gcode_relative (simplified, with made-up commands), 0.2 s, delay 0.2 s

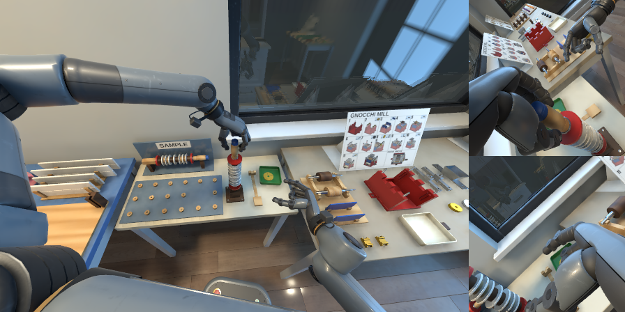R 432 -115 228, 43 84 -33, 86 -49 -13, 50, tips 16 1 123, 28 91 125, 6 44 74, -13 40 66. L 527 73 329, -1 1 -100, -16 99 1, 33, tips 17 -22 123, 26 -71 124, 6 -72 125, -13 -40 66. Head 8 47. Camera 129 12 715, 67 10 -73, 15 -99 0

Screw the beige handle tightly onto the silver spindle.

T1 G91 G1 X0.0 Y0.1 Z0.0 A0.0 B0.0 C0.0 S50.0
T2 G91 G1 X0.8 Y-0.5 Z-0.3 A-0.4 B-0.1 C11.5 S32.8
